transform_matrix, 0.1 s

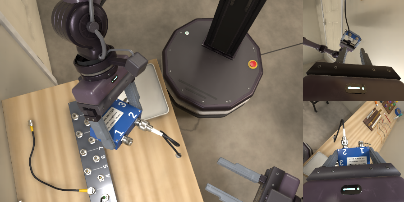R 638 -75 329, 38 50 -78, 91 -4 42, 89. L 641 122 341, 0 -100 -8, 100 0 0, 40. Camera 725 31 895, -26 -14 -96, -48 88 0
right matrix: -0.177 0.909 0.378 0.638 0.866 -0.038 0.498 -0.075 0.467 0.416 -0.780 0.329; gripper: 0.089
left matrix: 0.001 1.000 -0.001 0.641 0.084 -0.001 -0.996 0.122 -0.996 0.001 -0.084 0.341; gripper: 0.040

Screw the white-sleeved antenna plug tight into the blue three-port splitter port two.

right matrix: -0.177 0.908 0.378 0.638 0.865 -0.039 0.499 -0.075 0.469 0.416 -0.779 0.330; gripper: 0.070
left matrix: 0.001 1.000 -0.001 0.641 0.084 -0.001 -0.997 0.121 -0.997 0.001 -0.084 0.341
